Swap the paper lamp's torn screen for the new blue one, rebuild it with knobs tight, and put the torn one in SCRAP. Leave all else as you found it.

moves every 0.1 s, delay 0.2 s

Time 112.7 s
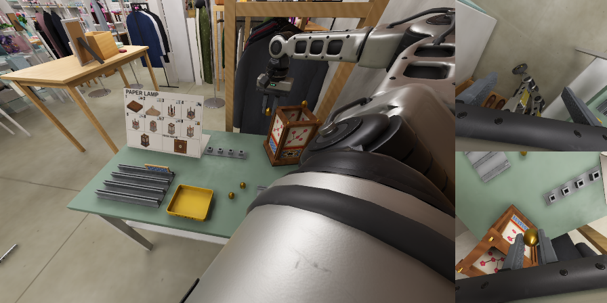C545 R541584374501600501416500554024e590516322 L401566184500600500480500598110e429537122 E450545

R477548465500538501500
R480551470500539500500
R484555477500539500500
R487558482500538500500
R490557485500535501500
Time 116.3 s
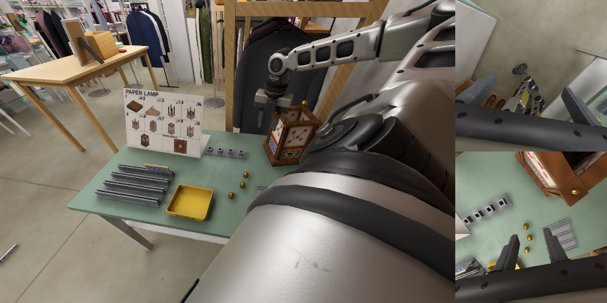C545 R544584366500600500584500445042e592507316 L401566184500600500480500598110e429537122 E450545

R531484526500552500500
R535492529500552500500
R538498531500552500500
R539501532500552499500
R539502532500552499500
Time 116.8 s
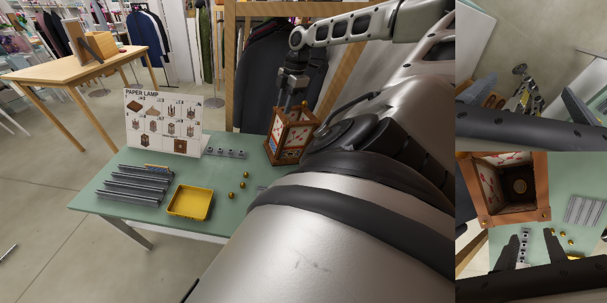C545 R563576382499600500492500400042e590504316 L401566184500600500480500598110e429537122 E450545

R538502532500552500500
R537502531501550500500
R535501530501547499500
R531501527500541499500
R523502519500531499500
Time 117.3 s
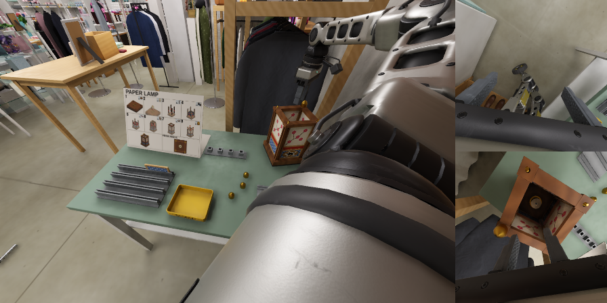C545 R581576397499600500420499440042e585513325 L401566184500600500480500598110e429537122 E450545

R516502513500522499500
R511500509500514499500
R506501505
R501501502501501500500
R500500501501500500500
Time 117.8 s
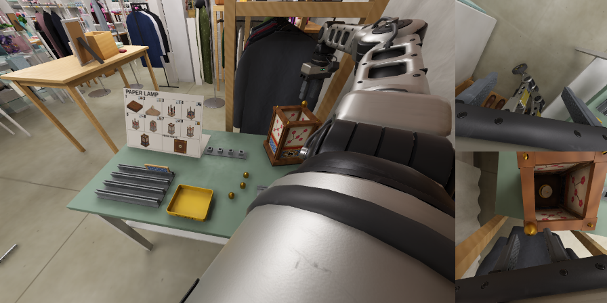C545 R590577404500600499404500474042e579520332 L401566184500600500480500598110e429537122 E450545

R500500500
hold
hold
R499509500
R499519501
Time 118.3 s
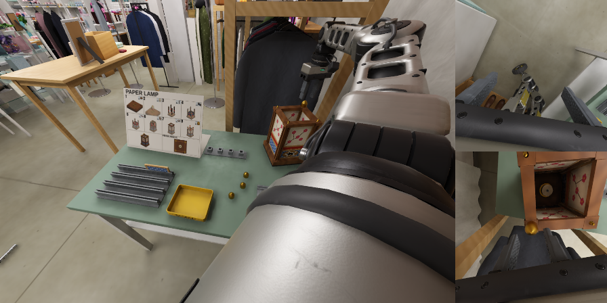C545 R590577404500600500403500474042e580521332 L401566184500600500480500598110e429537122 E450545

R499522501
R500519500
R500511500
hold
hold
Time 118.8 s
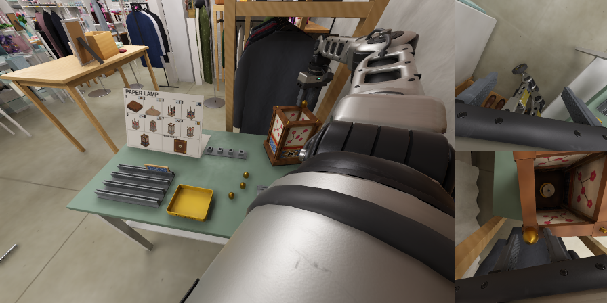C545 R589586404500600500404500474042e580525332 L401566184500600500480500598110e429537122 E450545

hold
R500499500500500500460
R500500500500500500460
R500500500500500500464
hold
R500500500500491500500
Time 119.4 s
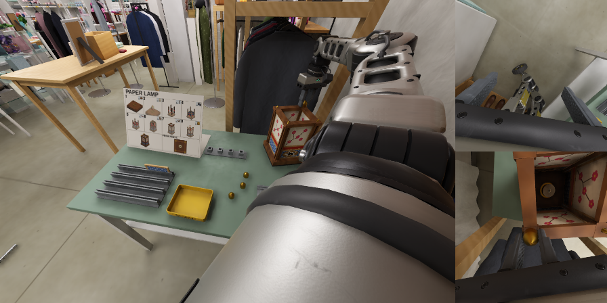C545 R589586404500600500404500474024e580525332 L401566184500600500480500598110e429537122 E450545

R500500500500474500500
R500500500500471500500
R500500500500484500500
hold
hold
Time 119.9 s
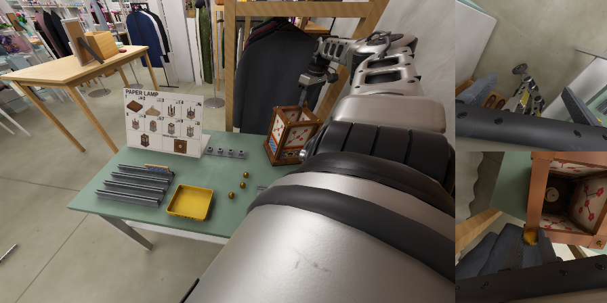C545 R589586404500600500416500446024e580525332 L401566184500600500480500598110e429537122 E450545

R500500500500477500500
R500500500500453500500
R500500500500444500500
R500500500500444500500
R500500501500444500500
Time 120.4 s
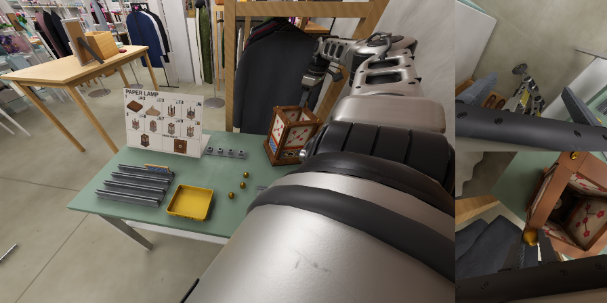C545 R589586404500600500448500415024e581526332 L401566184500600500480500598110e429537122 E450545

R501500501500444500500
R500500501501443500500e499498500
R500500501501443500500
R500500501501443500500
R500500501501444500500
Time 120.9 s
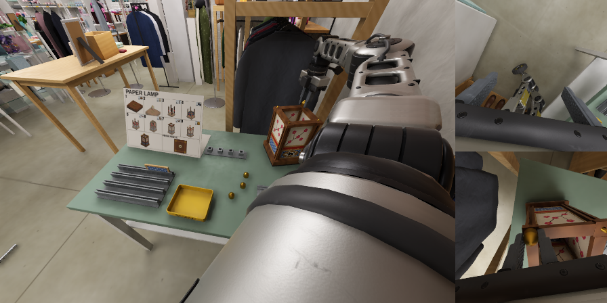C545 R589586404500600499547500412024e580526333 L401566184500600500480500598110e429537122 E450545

R500500501500444500500
R500500501500444500500
R500500501500443500500
R500500501501443500500
R500500501501444500500
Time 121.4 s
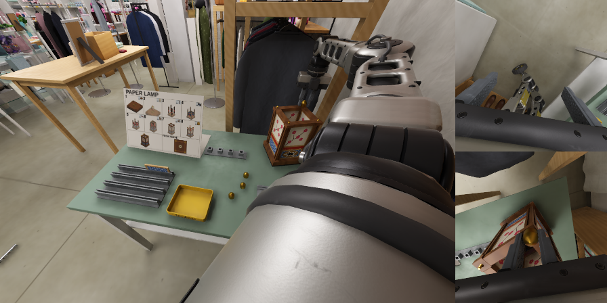C545 R589586404500600499600500496024e580527333 L401566184500600500480500598110e429537122 E450545

R500500501500444500500
R500500500500443500500
R500500500500443500500
R500500501500444500500
R500500501500444500500
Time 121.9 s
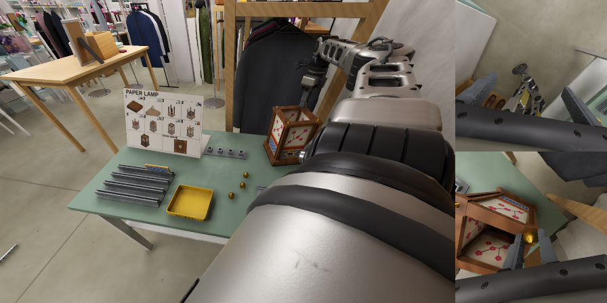C545 R589586404500600500553500585024e581529332 L401566184500600500480500598110e429537122 E450545

R500500501500443500500
R500500501501443500500
R500500501501444500500
R500500501501444500500
R500500501501443500500
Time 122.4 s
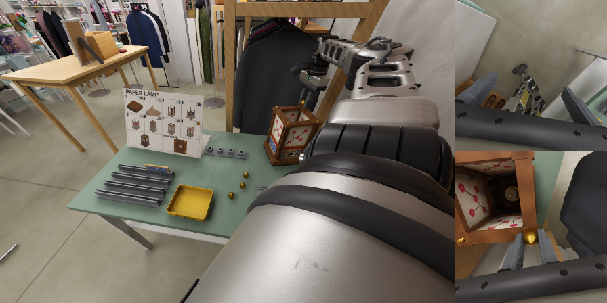C545 R589586404500600499454500589024e581529332 L401566184500600500480500598110e429537122 E450545

R500500501501447500515
R500500501500467500509
R500500501500488500500
hold
hold
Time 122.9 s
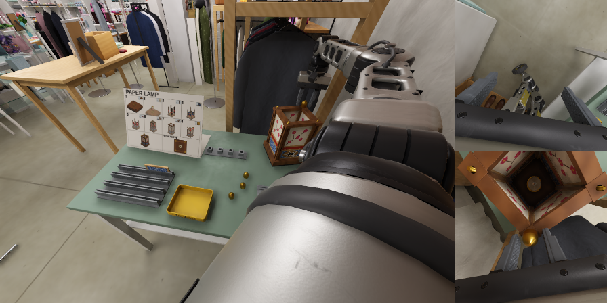C545 R589586404500600500404501527033e581529332 L401566184500600500480500598110e429537122 E450545

R500500500
hold
hold
R500500500500523500500
R500500500500546500500
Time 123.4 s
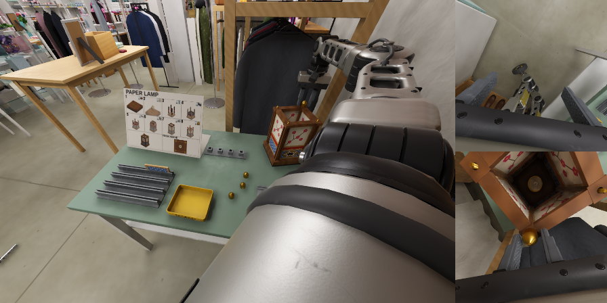C545 R589586404500600500404500527033e581529332 L401566184500600500480500598110e429537122 E450545

R500500500500556500500
R500500500500556500500
R500500500500557500500
R500500500500557500500
R500500500500556500500
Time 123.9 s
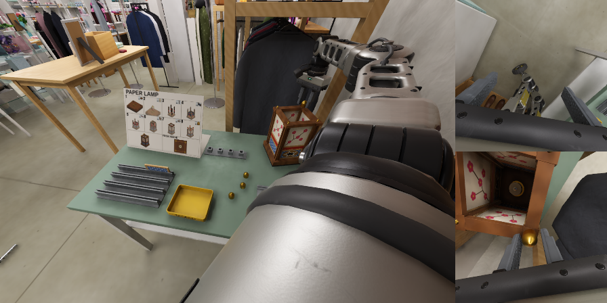C545 R589586404500600500466500594033e581529332 L401566184500600500480500598110e429537122 E450545

R500500500500556500500
R500500500500557500500
R500500500500557500500
R500500499500556500500e498497500
R500500499500556500500
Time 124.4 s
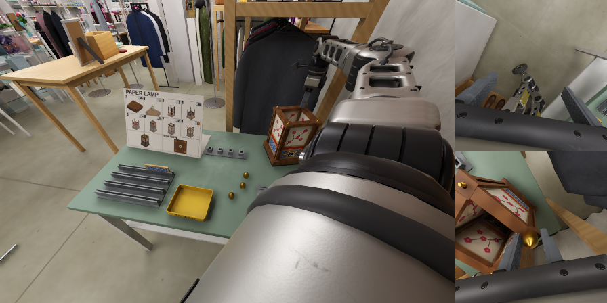C545 R589586404500600500565500576033e581528332 L401566184500600500480500598110e429537122 E450545

R500499500500557500500
R500500500500557500500
R500500500500556500500
R500500500500556500500
R500501500500557500500
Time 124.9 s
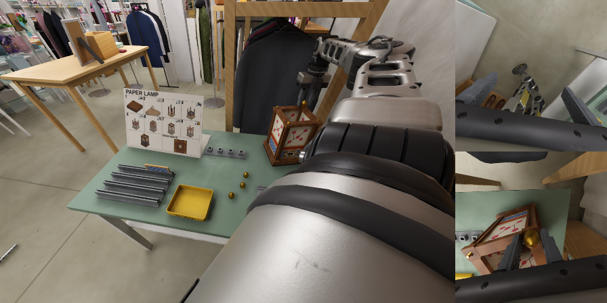C545 R589585404500600500598500482033e581527332 L401566184500600500480500598110e429537122 E450545

R500500500500557500500e498496500
R500500500500556500500
R500499500500556500500
R500500500500557500500
R500500500500553500500
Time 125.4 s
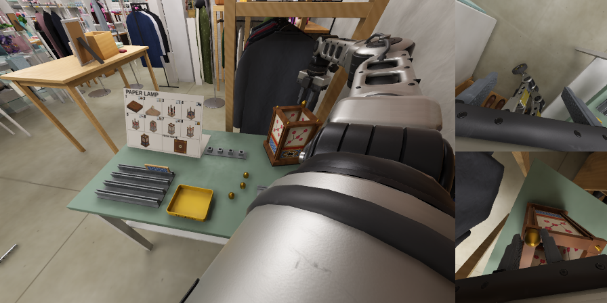C545 R589586404500600500534500406033e580526333 L401566184500600500480500598110e429537122 E450545

R500500500500533500500
R500500500500512500500
hold
R500500500500500500467
hold
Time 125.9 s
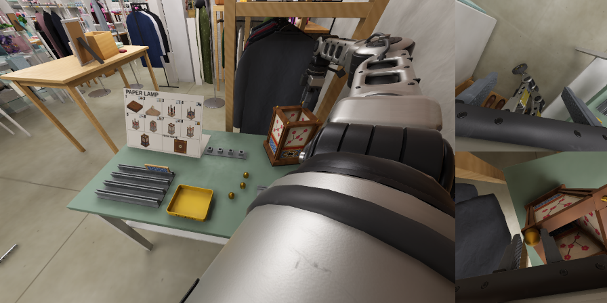C545 R589586404500600500483500401033e580526333 L401566184500600500480500598110e429537122 E450545

hold
hold
R500500500501496500500
R500500500500476500500e500499500
R500500501500455500500
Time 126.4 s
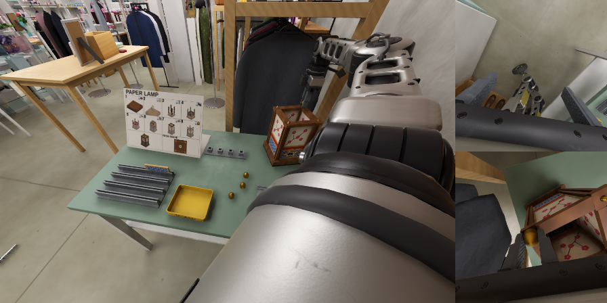C545 R589585404500600500485500401023e581527332 L401566184500600500480500598110e429537122 E450545

R500500501500446500500
R500500500500444500500
R500500500500444500500
R500500500500443500500
R500500500500443500500
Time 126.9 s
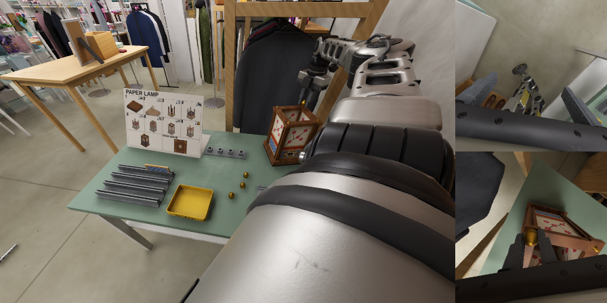C545 R589585404500600500571500430023e580527333 L401566184500600500480500598110e429537122 E450545

R500500501500444500500
R500500501500444500500
R500500501500443500500
R500500501501443500500
R500500500501443500500e501501500
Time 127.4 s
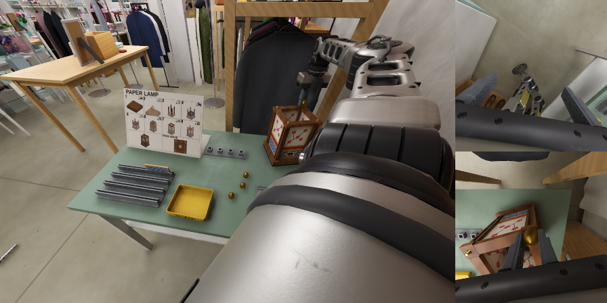C545 R589585404500600499596500527023e580527333 L401566184500600500480500598110e429537122 E450545

R500500500500443500500
R500500500500444500500
R500500501500444500500
R500500501501443500500
R501500501501443500500
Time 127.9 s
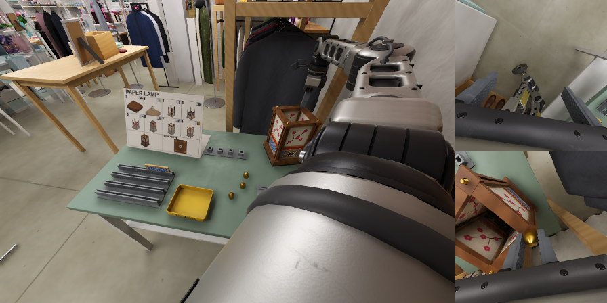C545 R589585404500600499525501597023e581528333 L401566184500600500480500598110e429537122 E450545

R500500501501443500500
R500500501501444500500
R500500501500444500500
R500500501500443500500
R500500501500447500514
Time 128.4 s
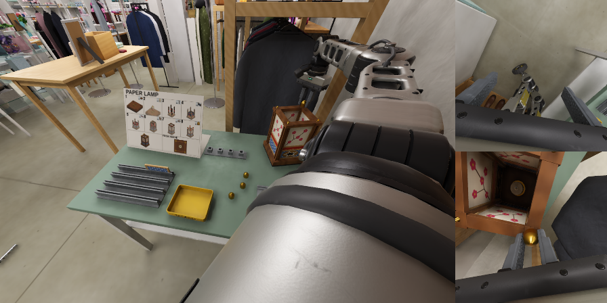C545 R589585404500600500429500570023e581529332 L401566184500600500480500598110e429537122 E450545

R500500501500467500510
R500500501501488500500
hold
R500501500500500500500
hold
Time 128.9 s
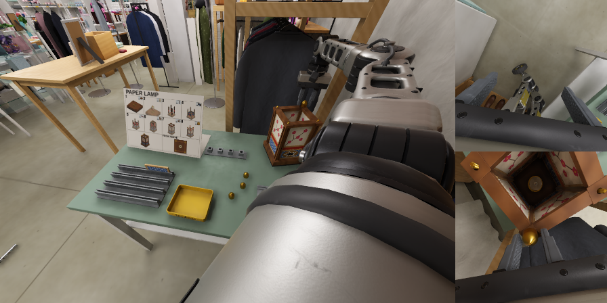C545 R589585404500600500404500526033e581529332 L401566184500600500480500598110e429537122 E450545

hold
hold
R500500500500523500500
R500500500500547500500
R500500500500556500500
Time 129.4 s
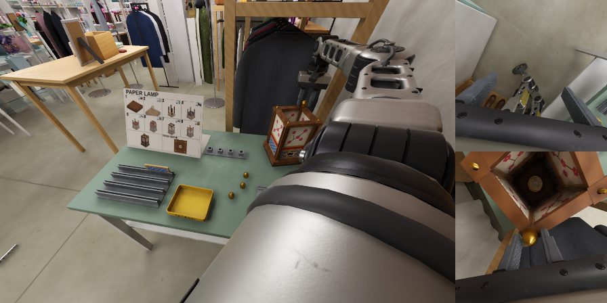C545 R589586404500600500408500538033e581529332 L401566184500600500480500598110e429537122 E450545

R500500500500556500500
R500500500500557500500
R500499500500557500500
R500499500500556500500
R500500500500556500500
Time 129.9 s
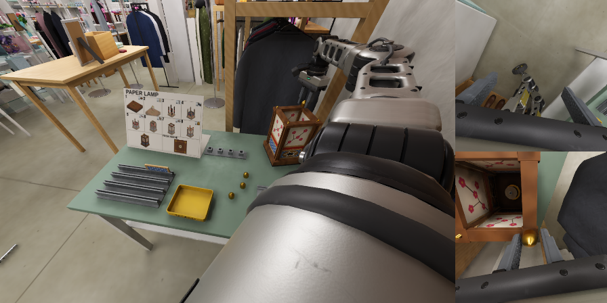C545 R589585404500600500487500599033e581528332 L401566184500600500480500598110e429537122 E450545

R500500500500557500500
R500500500500557500500
R500500499500556500500
R500500499500556500500
R500500500500557500500e499498500
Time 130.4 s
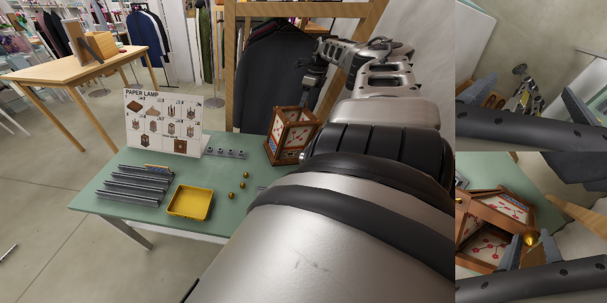C545 R589585404500600500579500561033e581528332 L401566184500600500480500598110e429537122 E450545

R500500500500557500500
R500500500500556500500
R499501500500556501500e499497499
R500500500500557500500
R500500500500557500500
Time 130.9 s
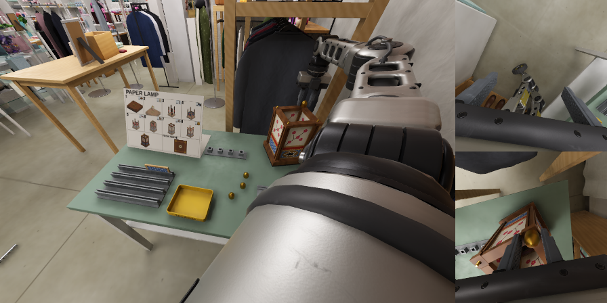C545 R589586404500600500588500453033e580528333 L401567184500600500480500598110e429538122 E450545

R500500500500556500500
R500500500500556500500
R500500500500556500500
R500500500500553500500e499497499
R500500500500534500500
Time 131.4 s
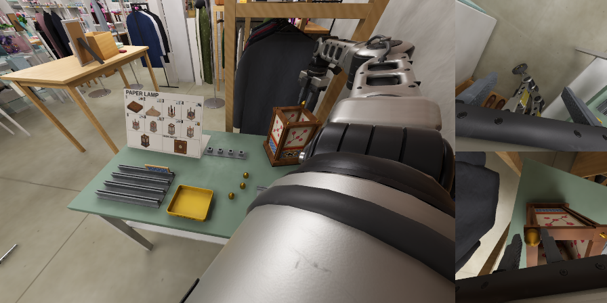C545 R589586404500600500514500401033e581527332 L401567184500600500480500598110e429537122 E450545

hold
hold
R500500500500500500467
hold
hold
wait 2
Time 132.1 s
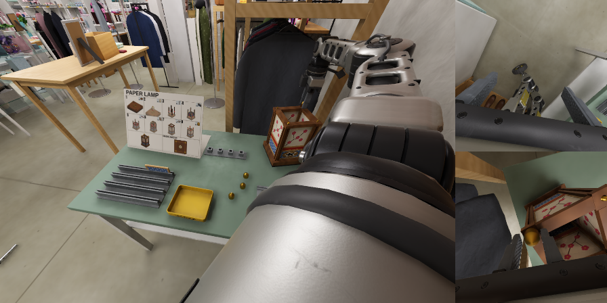C545 R589586404500600500483500401033e580527333 L401567184500600500480500598110e429537122 E450545

hold
R500500500500496500500
R500500500500476500500
R500500500500456500500
R500500500500446500500
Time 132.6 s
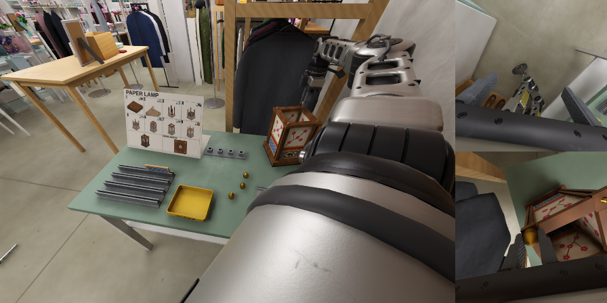C545 R589586404500600500498500400024e580527333 L401567184500600500480500598110e429537122 E450545

R500500501501444500500
R500500501501443500500
R500500501500443500500
R500500501500444500500
R500500501500444500500
